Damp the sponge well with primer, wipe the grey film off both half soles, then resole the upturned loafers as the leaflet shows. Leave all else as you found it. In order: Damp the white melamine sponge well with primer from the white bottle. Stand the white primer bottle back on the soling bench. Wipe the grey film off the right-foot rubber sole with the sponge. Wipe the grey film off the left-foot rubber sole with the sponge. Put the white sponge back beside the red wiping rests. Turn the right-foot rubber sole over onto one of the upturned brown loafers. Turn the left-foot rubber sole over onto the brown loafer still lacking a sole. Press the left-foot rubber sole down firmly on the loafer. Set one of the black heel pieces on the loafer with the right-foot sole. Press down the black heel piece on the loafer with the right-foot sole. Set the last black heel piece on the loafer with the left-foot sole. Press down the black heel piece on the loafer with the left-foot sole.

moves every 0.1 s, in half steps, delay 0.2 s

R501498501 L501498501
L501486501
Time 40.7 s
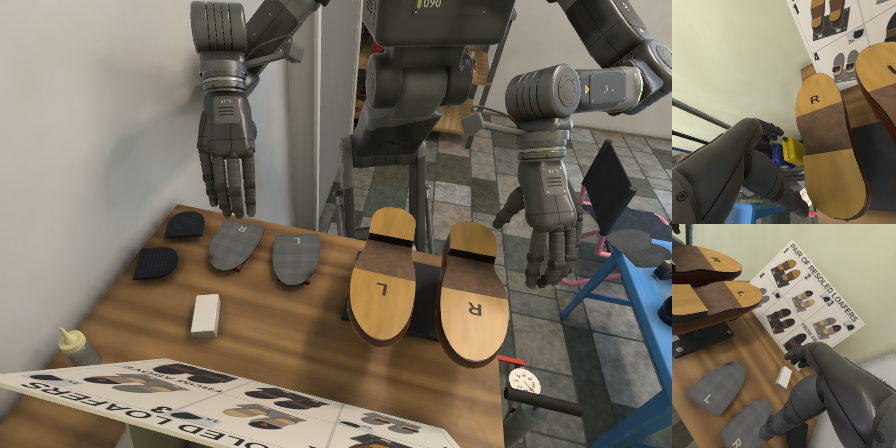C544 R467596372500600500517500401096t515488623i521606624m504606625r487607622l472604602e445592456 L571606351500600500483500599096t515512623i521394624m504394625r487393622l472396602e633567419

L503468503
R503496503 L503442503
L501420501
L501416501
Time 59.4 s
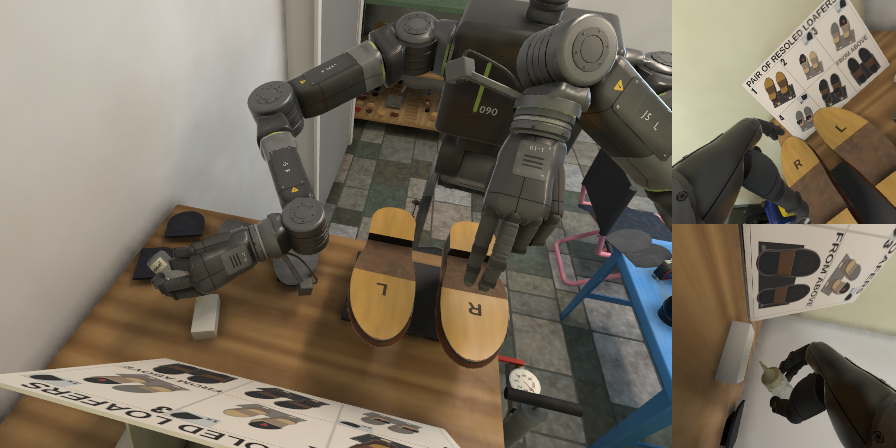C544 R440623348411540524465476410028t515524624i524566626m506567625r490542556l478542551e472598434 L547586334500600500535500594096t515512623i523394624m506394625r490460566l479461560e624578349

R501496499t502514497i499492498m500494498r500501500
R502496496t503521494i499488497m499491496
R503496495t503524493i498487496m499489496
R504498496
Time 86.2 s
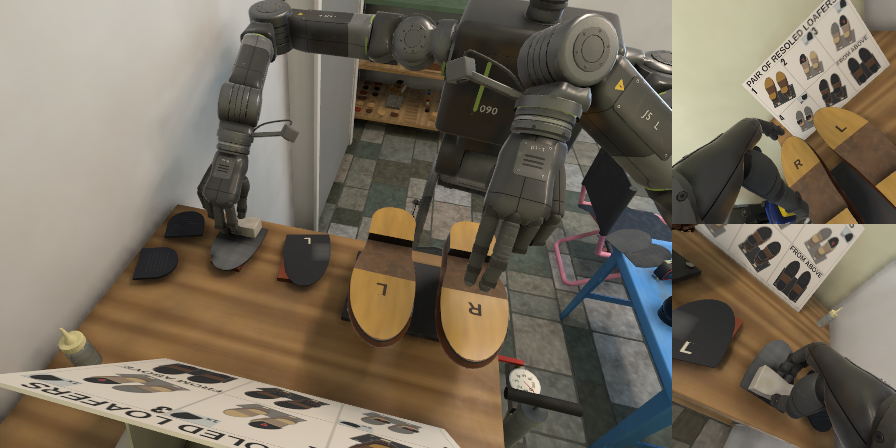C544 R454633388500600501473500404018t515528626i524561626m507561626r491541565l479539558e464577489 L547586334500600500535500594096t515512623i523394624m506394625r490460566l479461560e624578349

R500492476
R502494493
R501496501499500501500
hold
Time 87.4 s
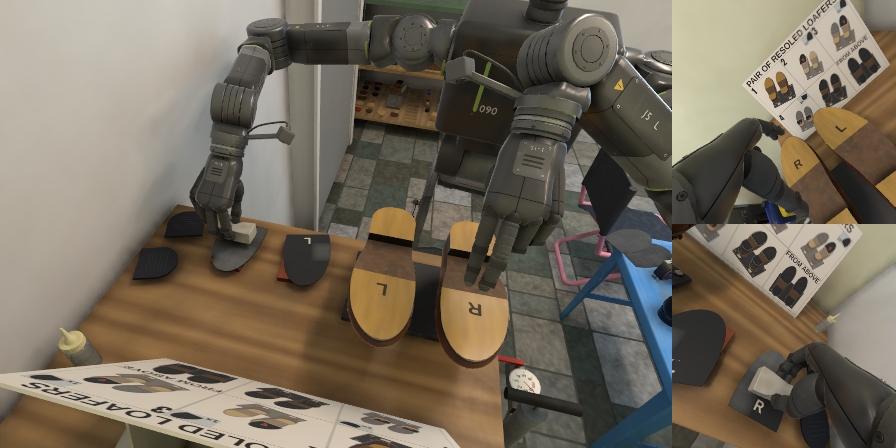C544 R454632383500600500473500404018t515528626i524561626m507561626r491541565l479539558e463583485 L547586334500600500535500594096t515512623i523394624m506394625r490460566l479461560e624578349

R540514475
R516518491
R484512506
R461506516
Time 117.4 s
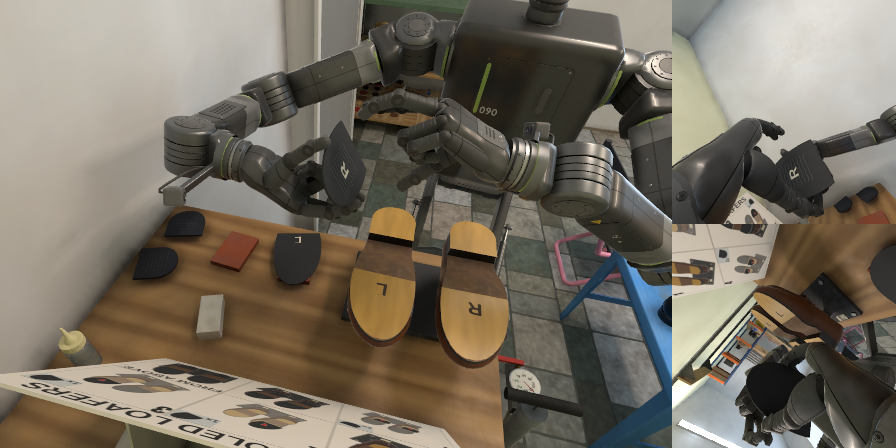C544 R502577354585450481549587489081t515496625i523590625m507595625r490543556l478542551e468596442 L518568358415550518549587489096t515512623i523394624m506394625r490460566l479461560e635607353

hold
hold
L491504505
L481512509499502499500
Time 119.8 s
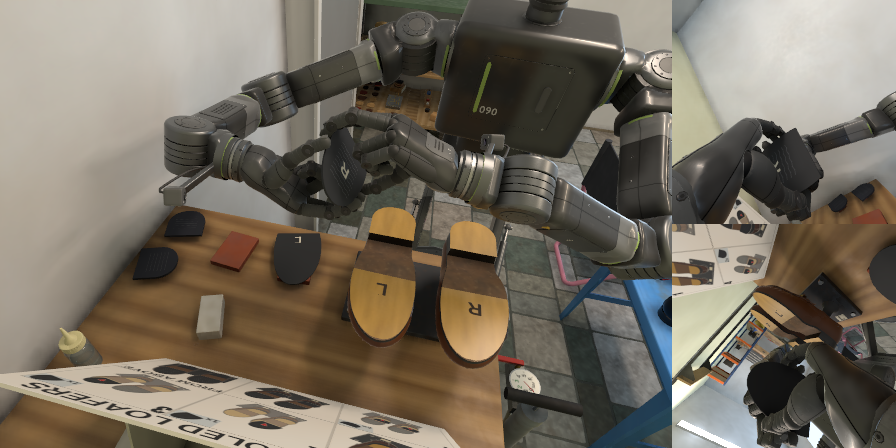C544 R502577354585450481549587489081t515497625i523591625m506595625r490543556l478542551e468595442 L506576361416552519550586488087t515503624i524401625m506401625r490460566l479461560e626608356

Lt500489501i500506501m500507500r500500497l501499497
Lr500500497l501500497
Lr500500497l501500497
Lr500500497l500500498
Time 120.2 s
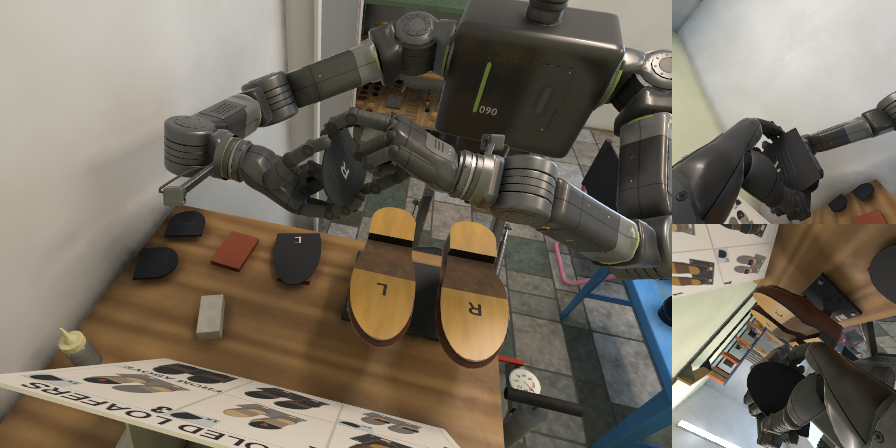C544 R502577354585450481548587489081t515497625i523591625m506595625r490543556l478542551e468595442 L506576362416552519550586488086t515502624i524401625m506402625r490460562l479461556e626608356

Lr500500497l500500498
hold
Lr500499498l500499498
L504496502
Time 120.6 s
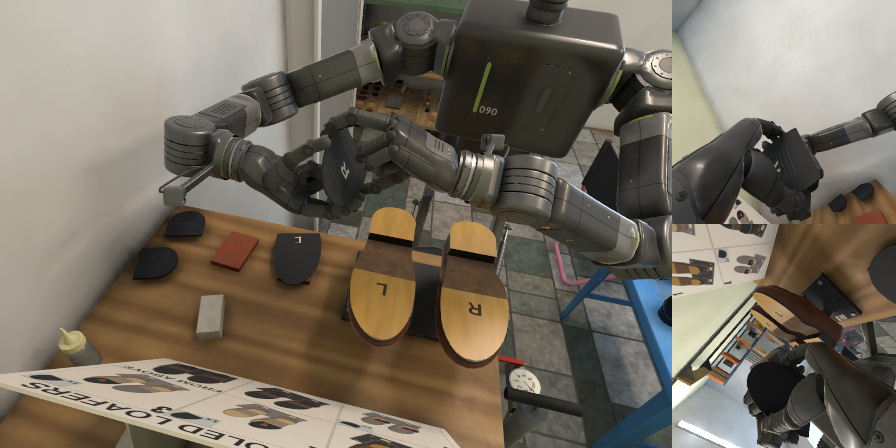C544 R502577354585450481548587489081t515497625i523591625m506595625r490543556l478542551e468595442 L506576362416552519550586488086t515502624i524401625m506402625r491460559l479461553e626608356

hold
Lr499499499l500499499
Rt500508501m501496500
hold
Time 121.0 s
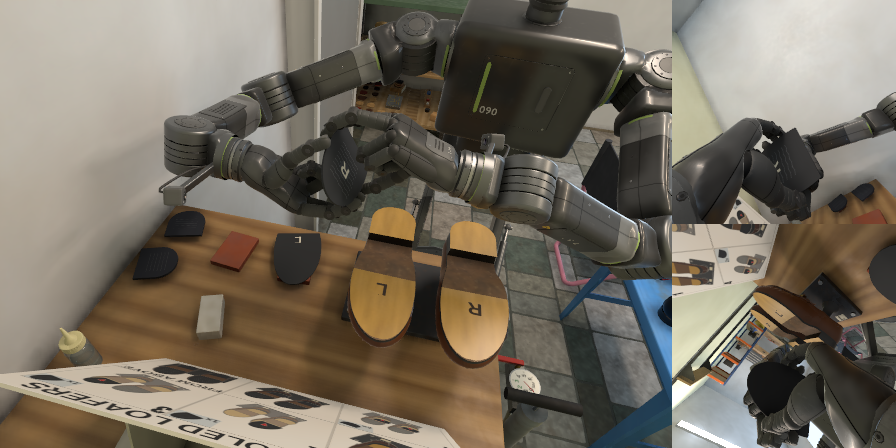C544 R502577354585450481548587489081t515497625i523591625m506595625r490543556l478542551e468595442 L506576362416552519550586488086t515503624i524401625m506402625r490459558l479460552e626608356

Lr500499499l500499499
Rt500504501i500497501m500498500
Rt501500500i499500500m499500500
Rt500499500i500501500m499501500 Lr500499499
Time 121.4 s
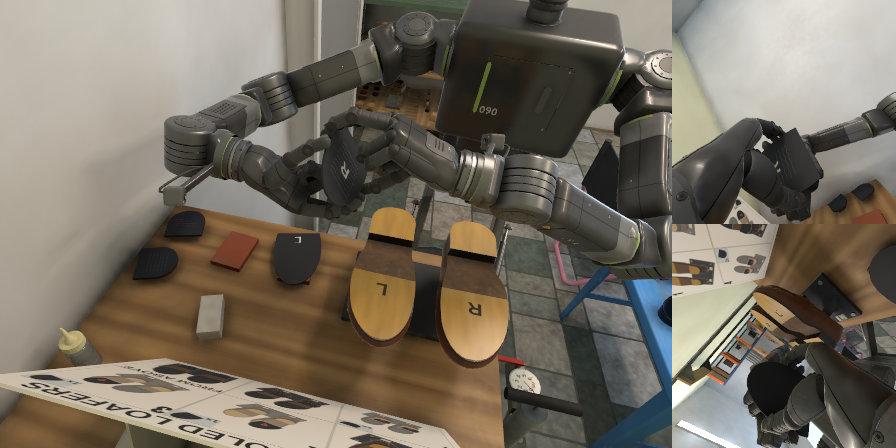C544 R502577354585450481548587489082t515496625i523591625m506595625r490543556l478542551e468595442 L506576362416552519550586488086t515503624i524401625m506402625r490458556l478458551e626608356

Rt500499500i500502500m500502500
Rt500498500i500502500m500502500
Rt500497500i500503500m500503500
Rt500494499i500511500m500508500r500498503l500499501
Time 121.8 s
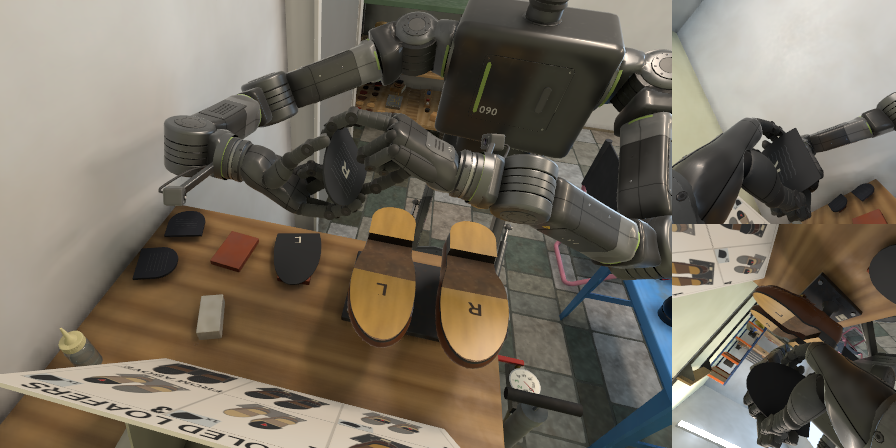C544 R502577354585450481549587489086t515494624i523593625m506597625r490543556l478542551e468595442 L506576362416552519550586488086t515503624i524401625m506402625r490457556l478458551e626608356

Rt500495499i500512499m500509500r500497504l501497503
Rr500498507l501498505
Ri500502499
R497500503r500499503l500500502 L507496502t501489502i499505501m500505501
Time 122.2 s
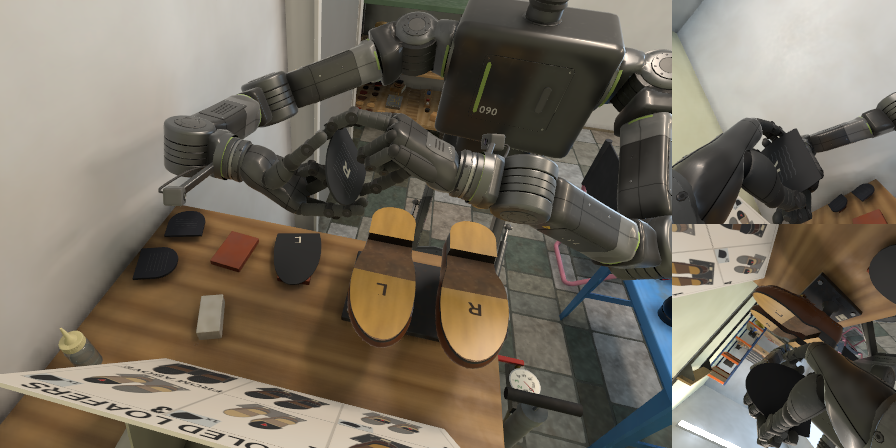C544 R502577354585450481549587489096t515488623i523605624m506606626r490540560l479539554e468595442 L506576362416551519550586488086t515503624i524401625m506402625r490457556l478458551e626608356

R486506505r500500502l500500502 L510494502
R475514508500500506500r500500502 L519494494499500496500
R465522512501500513500i501504499r500500502l500500502 L531498486498500489500
R465524515501498526500r500500502l500500502 L547506474496500477500
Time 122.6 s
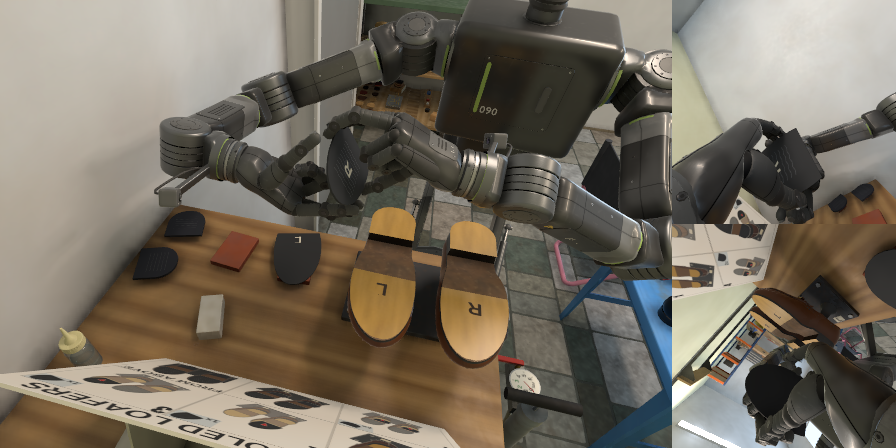C544 R498580355586453481546588489096t515488623i523602626m506607626r490540565l478539558e468595442 L509576360418554519552584488086t516503625i523401625m506402626r490457556l478458551e627607356

R476520516503496540500 L562520461492500464500
R488514516503496551500 L571530450490500453500
R496512517504496558500 L576538444489500446500
R496512517505496560500 L576540444488500444500
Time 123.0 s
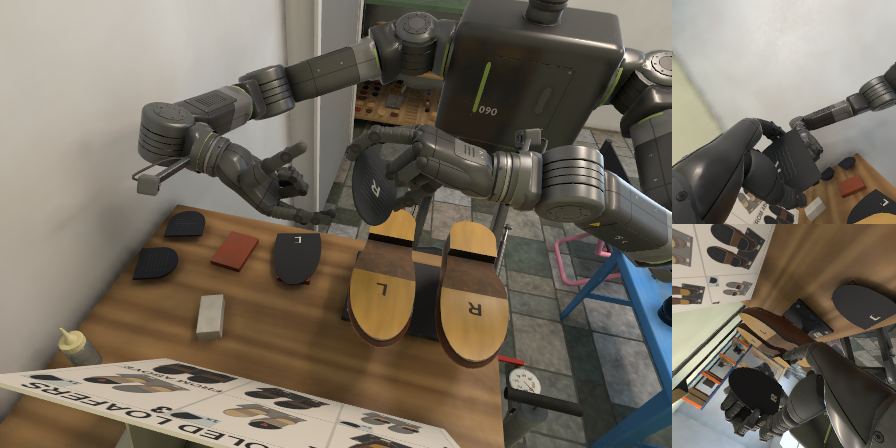C544 R493585358596476482522597491096t515488623i524605625m506607626r490540566l478539559e466590443 L520581353433572515571569484086t516503625i523401625m506402626r490457556l478458551e637598350

R498512515505494560500 L577542442486498443500e525430483
R499510514505494560500 L576544444486498443500e515432487
R500510516505496560500 L574544442488500444500e506440492
R500512516504496558500 L565544450490500450500
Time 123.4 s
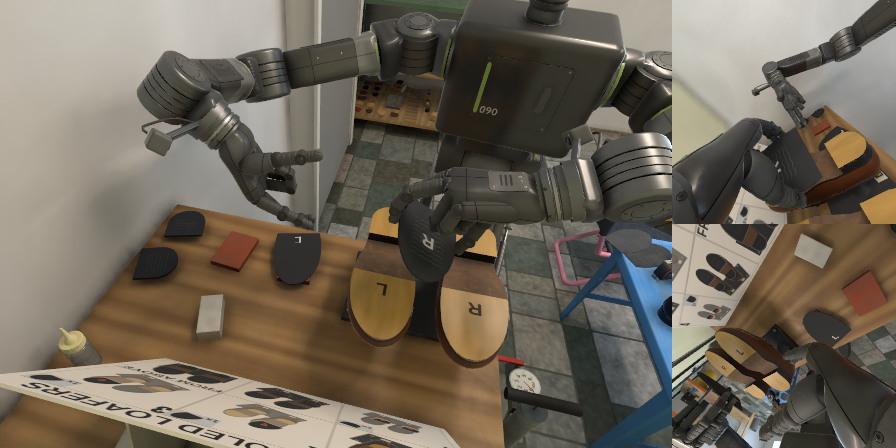C544 R492590362597521486478598495096t515488623i524605625m506607626r490540566l478539559e465582443 L537592340469595507593532480086t516503625i523401625m506402626r490457556l478458551e644584346

R503512516505496557500 L553540461491500460500
R505514514506496558500 L535534477493500474500
R505516514505494560500e500466497 L519524488495500486500
R503526516504494558500e498462504 L509514495
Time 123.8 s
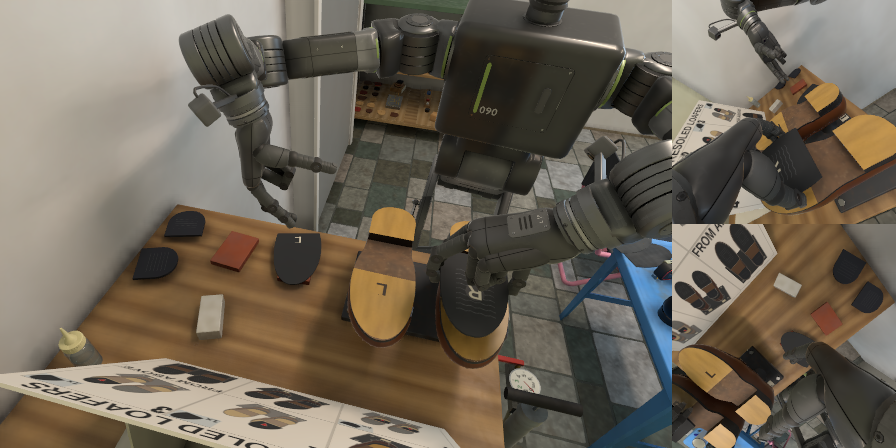C544 R491595365579561490439579497096t515488623i524605625m506607626r490540566l478539559e464577443 L550601331498600501598502479086t516503625i523401625m506402626r490457556l478458551e643578346

R502542517504496558500e500478503 L503504500t499489501
R499562517504496558500e502490496
R496578517505494560500e502498493 L501498501
R495584518505494557500e504512486
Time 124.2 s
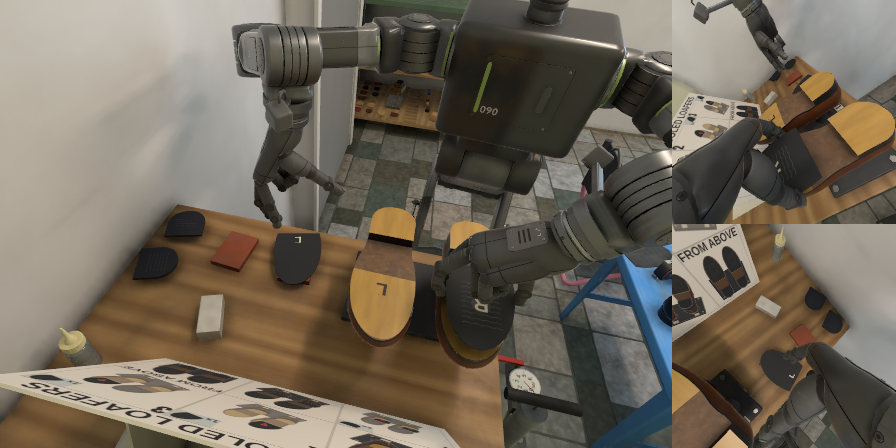C544 R489608369540591496408540496096t515488623i524605625m506607626r490540566l478539559e464571444 L551604330501600500598499479086t515503625i523401625m506402626r490457556l478458551e643578346

R496582517504496553500e507518478
R499570514503498546500e509508474
R501548510502498533500e508500476
R500526506500498518500e507500483
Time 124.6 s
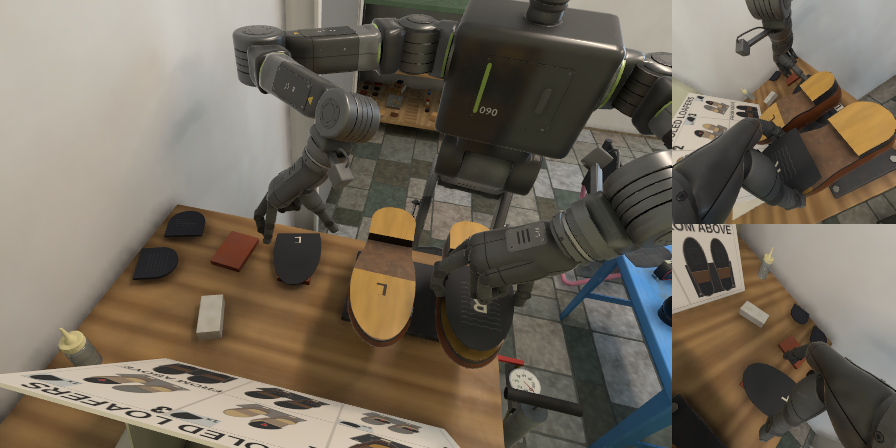C544 R487624372508600499400508494096t515488623i524605625m506607626r490540566l478539559e465573440 L551604330501600500598499479086t515503625i523401625m506402626r490457556l478458551e643578346

hold
R501500501
hold
hold
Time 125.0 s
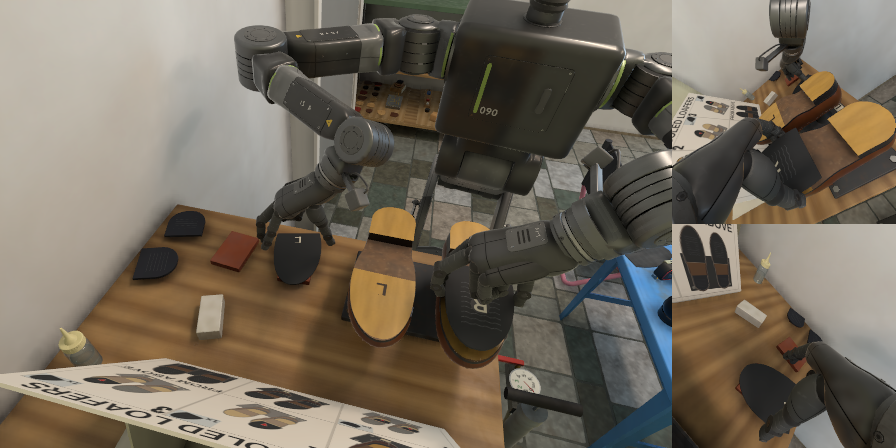C544 R486628372500600499400500493096t515488623i524605625m506607626r490540566l478539559e466573438 L551604330501600500598499479086t515503625i523401625m506402626r490457556l478458551e643578346

R503512500501500501500 L503504500497500500500
R501526499 L501512499495498497500
R501540499503502500500 L499520499492498497500
R501544499 L500522500492498497500
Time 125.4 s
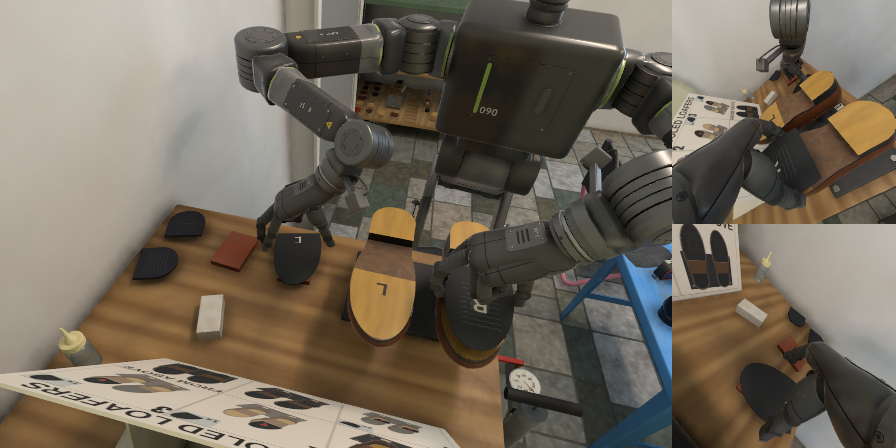C544 R486632372499600500400499494096t515488623i524605625m506607626r490540566l478539559e466575438 L551606329502600497598497480086t515503625i523401625m506402626r490457556l478458551e643578346

R501534499 L501516501
R503518500 L503508500
R503506500
L503504500
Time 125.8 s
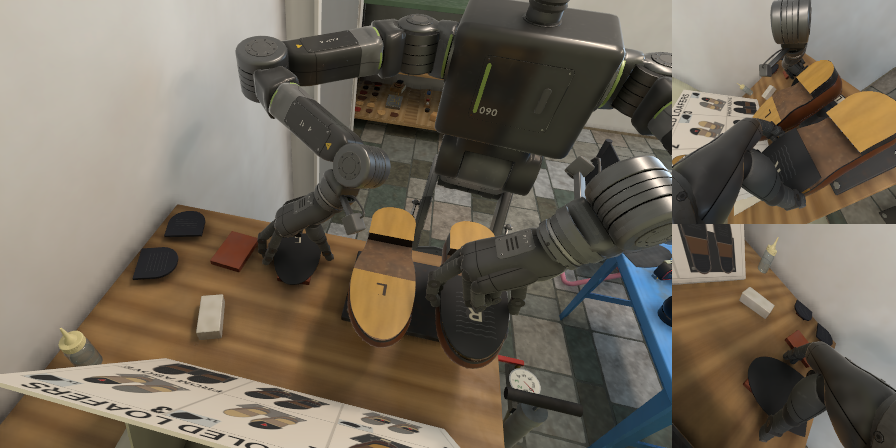C544 R486639372500600501400500494096t515488623i524605625m506607626r490540566l478539559e467578436 L550608329503600494598496480086t514503624i523401625m506402626r490457556l478458551e643579346

hold
hold
Lt502489501i500505501
hold
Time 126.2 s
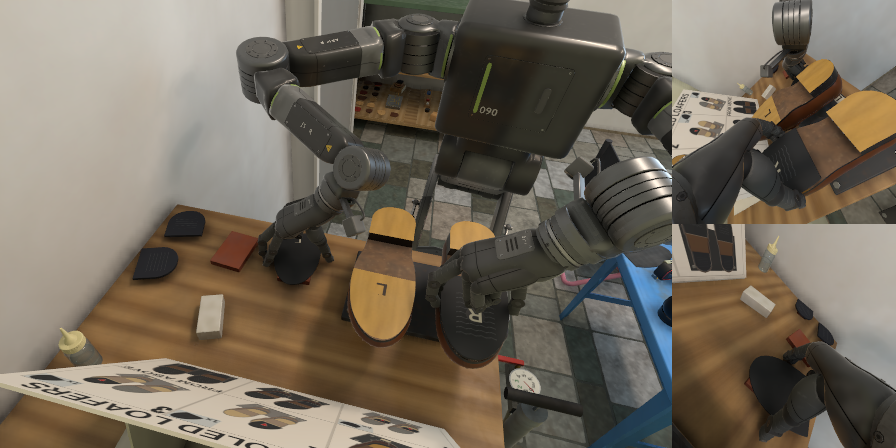C544 R486639372500600501400500494096t515488623i524605625m506607626r490540566l478539559e467578436 L550608329503600494598496481086t514503624i523402625m506402626r490457556l478458551e643579346

L503498500
hold
hold
hold
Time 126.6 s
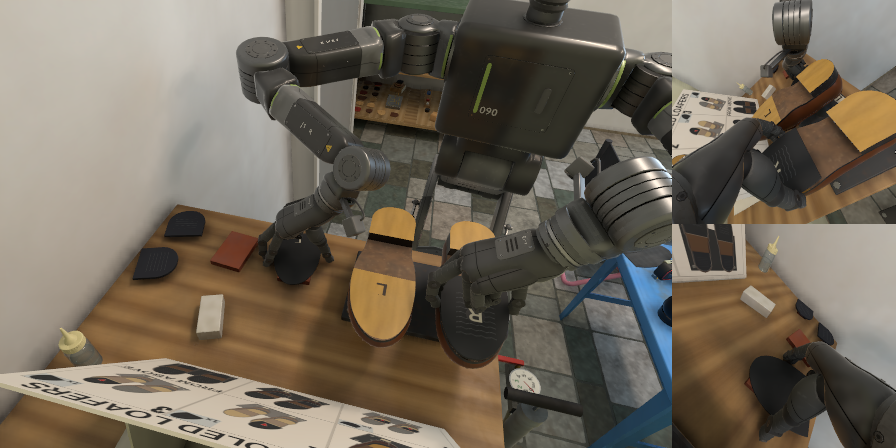C544 R486639372500600501400500494096t515488623i524605625m506607626r490540566l478539559e467578436 L550608329504600494598495480086t515503624i524402625m506402626r490457556l478458551e643579346

hold
L503498500
hold
hold
